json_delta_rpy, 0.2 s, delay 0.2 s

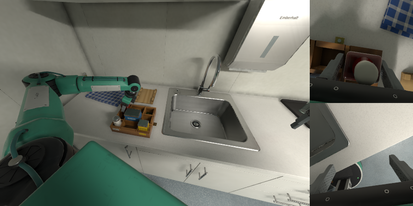R 611 -388 216, 0 0 -100, 0 -100 0, 110. L 471 463 68, -12 40 -91, 95 30 0, 72. Base. Camera 128 41 561, 64 36 -68, 49 -87 0

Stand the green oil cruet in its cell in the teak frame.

{"left": {"position": {"x": 0.3, "y": -0.2, "z": 17.0}}}
